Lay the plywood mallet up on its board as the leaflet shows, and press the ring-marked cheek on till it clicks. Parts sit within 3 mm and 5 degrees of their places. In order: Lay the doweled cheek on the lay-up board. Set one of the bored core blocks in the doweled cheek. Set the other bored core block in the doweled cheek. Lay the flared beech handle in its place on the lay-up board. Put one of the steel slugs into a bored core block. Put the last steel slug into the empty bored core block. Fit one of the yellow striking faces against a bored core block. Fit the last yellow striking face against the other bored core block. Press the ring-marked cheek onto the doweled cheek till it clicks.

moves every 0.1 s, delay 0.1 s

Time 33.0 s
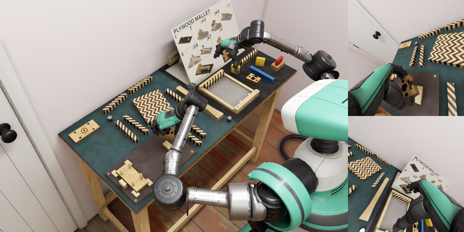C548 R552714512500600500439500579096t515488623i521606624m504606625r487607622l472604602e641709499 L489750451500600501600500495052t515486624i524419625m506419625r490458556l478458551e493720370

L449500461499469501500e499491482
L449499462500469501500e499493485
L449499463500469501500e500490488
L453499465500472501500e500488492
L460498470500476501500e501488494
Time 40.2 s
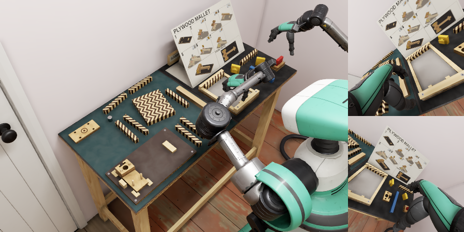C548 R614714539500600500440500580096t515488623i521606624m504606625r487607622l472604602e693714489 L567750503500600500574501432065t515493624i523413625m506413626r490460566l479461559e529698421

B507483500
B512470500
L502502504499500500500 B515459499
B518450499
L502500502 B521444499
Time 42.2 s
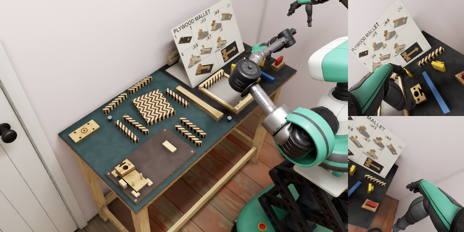C548 R649714591500600500440500580096t515488623i521606624m504606625r487607622l472604602e727714542 L601750555500600500573500432065t515493624i523413625m506413626r490460566l479461559e562698474

hold
hold
L499505498500501500500
L499511496500502500500
L498518495500502500500
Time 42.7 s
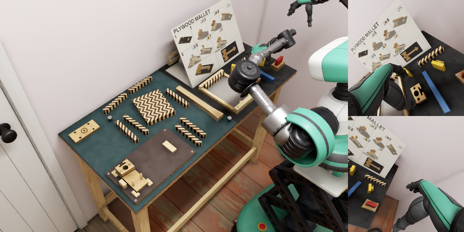C548 R648714591500600500440500580096t515488623i521606624m504606625r487607622l472604602e727714542 L601751555500600500573500431065t515493624i523413625m506413626r490460566l479461559e562699473

L498524496500502500500
L499527498
L500528499
L500528500e501511503
L500527500e502509503
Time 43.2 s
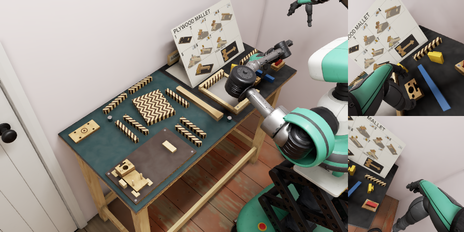C548 R648714591500600500440500580096t515488623i521606624m504606625r487607622l472604602e727714542 L600765553500600500571500430065t515493624i523413625m506413626r490460566l479461559e559705473

L500521499
L500513499
L500506500
L500502500
hold
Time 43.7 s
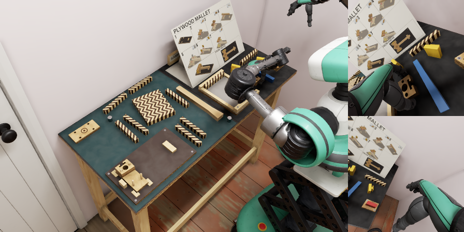C548 R648714591500600500440500580096t515488623i521606624m504606625r487607622l472604602e727714542 L600773553500600500571500430065t515493624i523413625m506413626r490460566l479461559e560709474

hold
Lt500495500i500505500m500505500
hold
Lt500495500i500505500m500505500
Lt500496500i500505500m500505500
Lt500501500i501500500m500505500
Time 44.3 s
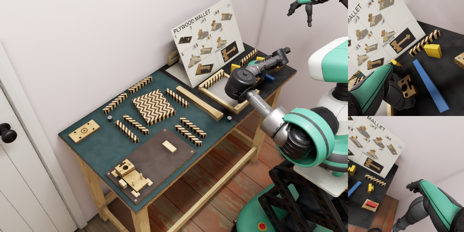C548 R648714591500600500440500580096t515488623i521606624m504606625r487607622l472604602e727714542 L600773553500600500571500430056t515489624i523418626m506418626r490460566l479461559e560709474

Lt500493500i500502500m500503499
Lt501480498i499508499m500507498r500500498l500500498
Lt502468494i499514498m500513496r500500497
L500496500t502468493i499515498m499515496l501500497
L500490500t502467492i499517497m499517495r500500497
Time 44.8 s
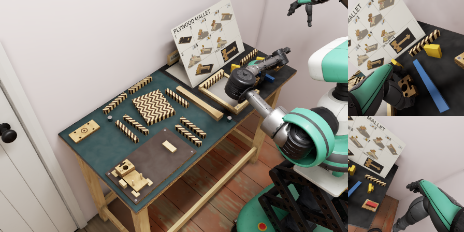C548 R648714591500600500440500580096t515488623i521606624m504606625r487607622l472604602e727714542 L600773553500600500571500430052t515487624i524419625m507420625r490460564l479461557e560709474

L500480499m499517496r500500497l501499498
L500468499l500500498
L499461498500501500500r500500497l500500498e498481495
L496461494500503500500e493478490
L489468485500508500500r500499497l500499498e482483482
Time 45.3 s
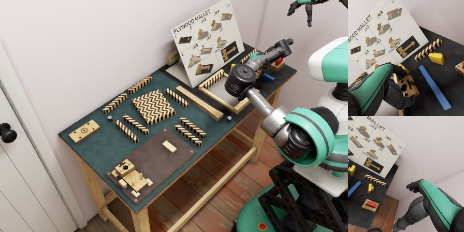C548 R648714591500600500440500580096t515488623i521606624m504606625r487607622l472604602e727714542 L599759553500600500571500429052t515487624i524420625m506420625r490460560l479460554e559703473

L481479474499513500500
L473489462499519500500
L466497452499524499500r500499499l500499499
L463500447499527499500e452507428
L462500446499528499500e460510420
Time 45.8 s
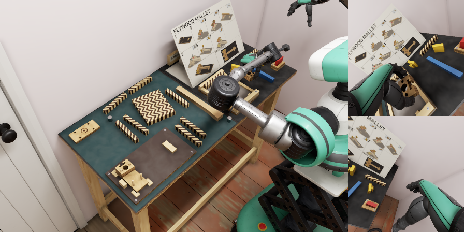C548 R648714591500600500440500580096t515488623i521606624m504606625r487607622l472604602e727714541 L586751535500600500544500410052t515487624i524420625m506420625r490459557l478459552e541699454

L462500446499528499500r500499499l500499499e471515417
L462500446500528499500e482516413
L462500445500528500500
L461500445499528500500
L461500446499527499500
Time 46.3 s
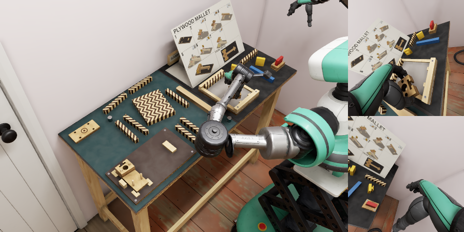C548 R648714591500600500440500580096t515488623i521606624m504606625r487607622l472604602e727714542 L566751506499600501494501400052t515487624i524420625m506420625r490458556l478458551e527707409

L461501446499527499500
L461501446499528499500
L461500446499528499500
L464500449499527499500
L468500455499524499500
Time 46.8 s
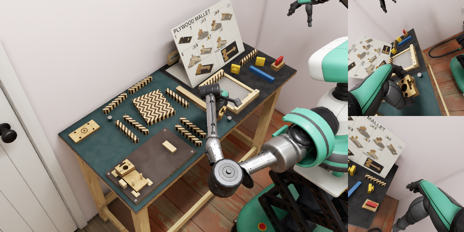C548 R648714591500600500440500580096t515488623i521606624m504606625r487607622l472604602e727714542 L545751478500600501447501415052t515487624i524420625m506420625r490458556l478458551e535714378

L474500465499518499500
L483500477499512500500
L491500487499507500500
L496500495
hold
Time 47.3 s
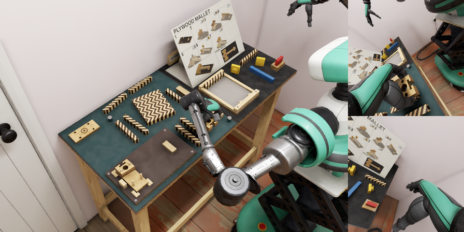C548 R648714591500600500440500580096t515488623i521606624m504606625r487607622l472604602e727714542 L535751465500600501428501431052t515487624i524420625m506420625r490458556l478458551e539715372

hold
hold
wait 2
B500504500
B500512500
B500522500
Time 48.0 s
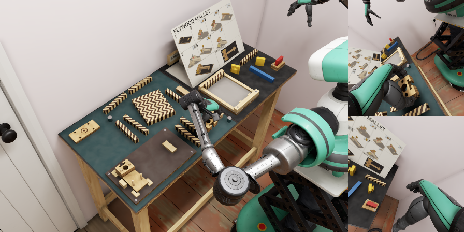C548 R648714591500600500440500580096t515488623i521606624m504606625r487607622l472604602e726714541 L535750464500600500428500431052t515487624i524420625m506420625r490458556l478458551e538715372

B499531500
B499539500
B499546499
B499552499
B499556499
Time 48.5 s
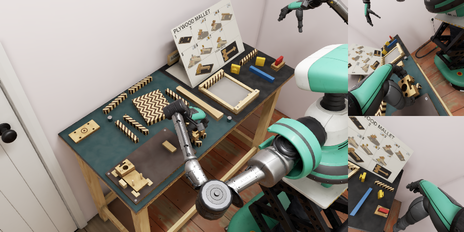C548 R633714578500600500440500580096t515488623i521606624m504606625r487607622l472604602e713714530 L519751452500600500428500431052t515487624i524420625m506420625r490458556l478458551e525715361

B499559500
B499561500
B498562500
B498561499
B499559500
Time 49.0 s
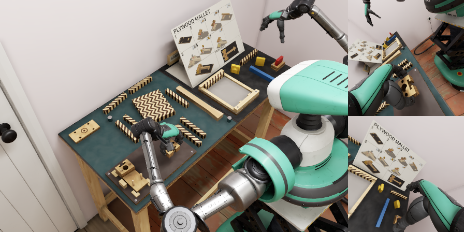C548 R607714558500600500440500580096t515488623i521606624m504606625r487607622l472604602e688714511 L493751432500600500428500431052t515487624i524420625m506420625r490458556l478458551e499715342

B499556500
B499551500
B499544499
B499537500
B499529500
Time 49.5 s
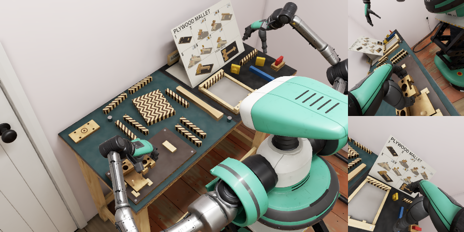C548 R585714541500600500440500580096t515488623i521606624m504606625r487607622l472604602e665714493 L471751415501600500428501431052t515487624i524420625m506420625r490458556l478458551e477715324

B500520500
B500511500
hold
hold
hold
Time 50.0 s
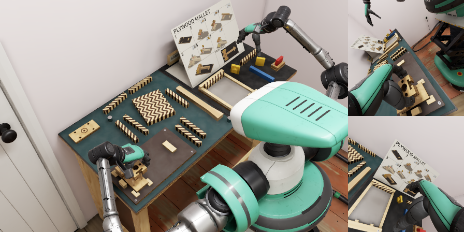C548 R579714537500600500440500580096t515488623i521606624m504606625r487607622l472604602e658714487 L466751411501600500428501431052t515487624i524420625m506420625r490458556l478458551e469715318

hold
hold
L499503497
L499505496
L498509494500501500500
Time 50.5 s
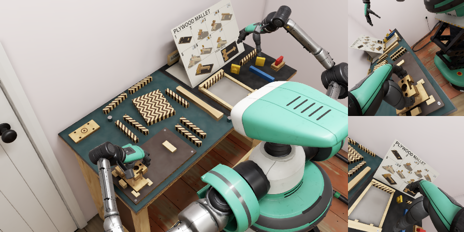C548 R580714537500600500440500580096t515488623i521606624m504606625r487607622l472604602e658714487 L466752410501600500428500431052t515487624i524420625m506420625r490458556l478458551e470715318

L498512494
L499512496
L499509498
L500507500
L500508500
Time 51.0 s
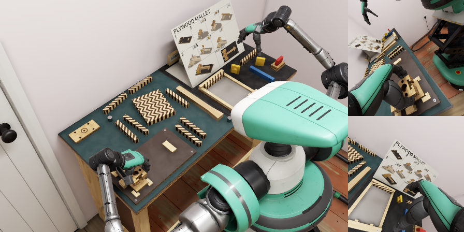C548 R580714537500600500440500580096t515488623i521606624m504606625r487607622l472604602e658714487 L465757409501600500427501432052t515487624i524420625m506420625r490458556l478458551e471715316

L500510500
L500512499
L500513500
L500513500
L500511500
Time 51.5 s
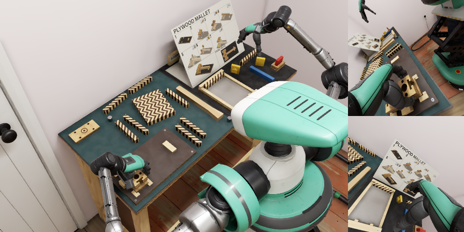C548 R580714537500600500440500580096t515488623i521606624m504606625r487607622l472604602e658714487 L465763409501600500427501432052t515487624i524420625m506420625r490458556l478458551e471716316

L500509500
L500506499
L500503499
hold
hold
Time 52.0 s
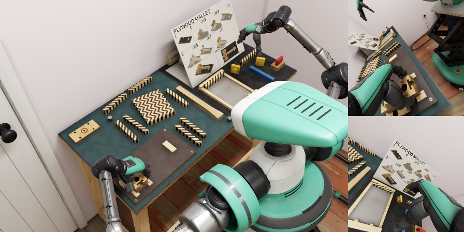C548 R580714537500600500440500580096t515488623i521606624m504606625r487607622l472604602e658714487 L465767409501600500427501432052t515487624i524420625m506420625r490458556l478458551e471716316

L500500500
Rr500499500
Ri501500500m501500500r500480501l501492504
Ri502500500m502500500r501448487l503463506
Ri502500500r502439457l507440486
Rr502461448l506449460
Rr502488463l506477456
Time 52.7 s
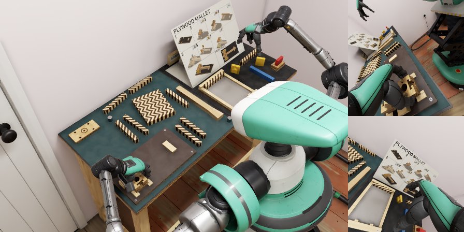C548 R580714537500600500440500580096t515488623i523605624m506606625r489552604l473562606e658714487 L465767409501600500427501432052t515487624i524420625m506420625r490458556l478458551e471716316

Rr501499489l501497473
Rr500500498l500500490
Rt500502501i500494501m500497500r500500497l500500496 Lt502475495i498513498m500512497r500499500
Rt500508501i500489501m500492500 L500501500t501491499i499504499m500504499r500499500
Rt500511501i500486500m500488500 Lt500501500i500499500m500499500r500501500
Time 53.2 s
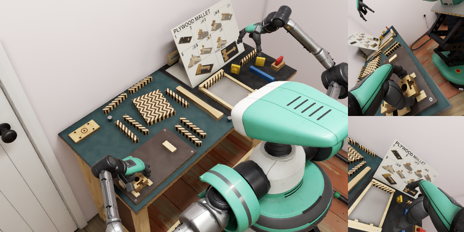C548 R580714537500600500440500580096t515488623i523603625m506606625r490540568l479539561e658714487 L465767409501600500427501432052t515487624i524420625m506420625r490458556l478458551e471716316

Rt500513501i501488500m500488500 Lt500501500i501499500m500499500r500501500
Rt500512500i501488500m500488500 Lt500501500i501498500m500498500
Rt500512500i500487500m500488500 Lt500501500i500498500m500498500
Rt500511500i500488500m501488500 Lt500506500i500495500m500495500r500500501l500501501
Rt500511500i500488500m501488500 L500493500i500495500m500495500r500501502l501503503
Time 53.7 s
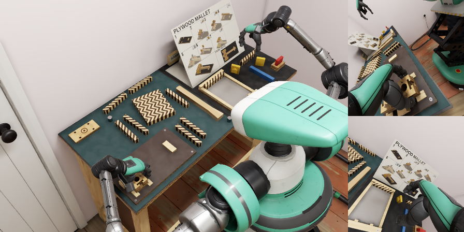C548 R580714537500600500440500580062t515507624i524581625m506586625r490540566l479539560e658714487 L465767409501600500427501432058t515490624i524417625m506417625r490458556l478458551e471716316

Rt500510500i500495500m500488500 L500485500t500503500i500498500m500498500r500501506l501503504
Rt500510500i500495500m500493500 L501473500l501501505
Rt500508500i500497500m500495500 L502466502l500500503
Rt500503500m500497500 L505468510t500499500r500500502l500500502
Rt500503499i500497499m500497499 L511476519r500500502l500500502
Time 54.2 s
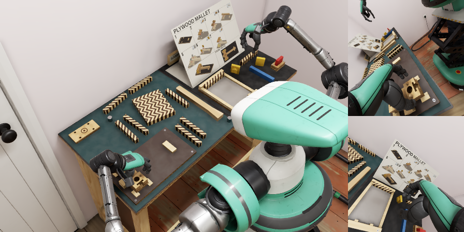C548 R580714537500600500440500580033t515523625i524569625m507571625r490540566l479539560e658714487 L465757409500600500427501432066t515494624i524413625m506413625r490459562l479461556e471715316

Rt501513497i499493499m500492498r500501498l500501498 L519487533
Rt500504499i500498500m500498500r500501500l500501500 L525496544r500500502l500500502
Rt500509498i499496499m500496499r500501498l500500499 L530500552
Rt499494502i500504501m500504501r500500501l500500501 L533500556500499500500r500500502e481494547
L535500557r500501501l501500501e484491553
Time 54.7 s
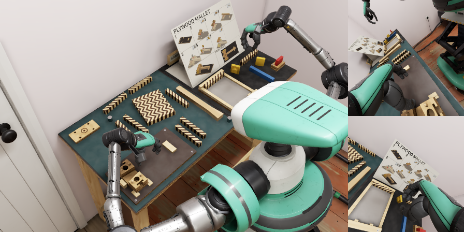C548 R580714537500600500440500580018t516532623i523564625m506565624r490541565l478540559e658714487 L476751427501600500427500432065t515494624i524413625m506413625r490459565l478461559e462714331

L535499558501499501500
Rt500497500 L534501558
L534501558e497495559
L534501557501499500500e503493560
L533500557e509493561
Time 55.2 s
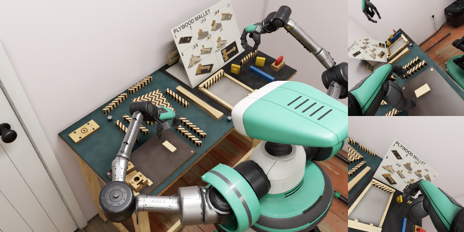C548 R580714537500600500440500580028t515525624i523568626m507568625r490540566l478539559e658714487 L495751457501600499428500431065t515493624i524413625m506413625r490460566l479461560e457711362

L534499558501499501500e515493560
L534501557501499501500e520496559
L534501558e526497558
L533501558e532498557
L532500556501499501500e537499553
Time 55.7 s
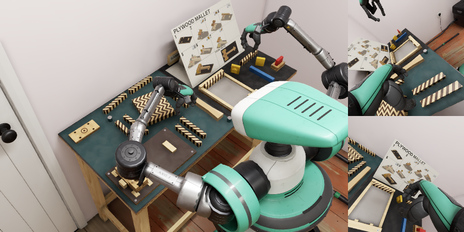C548 R580714537500600500440500580028t515525624i523568626m507568625r490540566l478539559e658714487 L513751488500600499429499430065t515493624i524413625m506413625r490460566l479461560e467708395

L530500552e540501547
L525504542502499501500e535504535
L518511530e527507525
L508519517e515509513
L502524507
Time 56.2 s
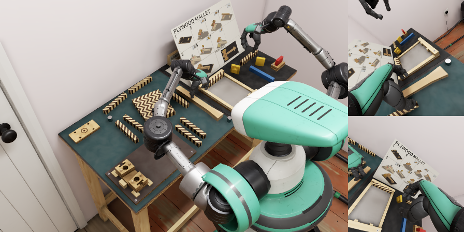C548 R580714537500600500440500580028t515525624i523568626m507568625r490540566l478539559e658714487 L528753512500600499429499429065t515493624i524413625m506413625r490460566l479461560e486709417

L500520502
L500513500
L500506500
hold
hold
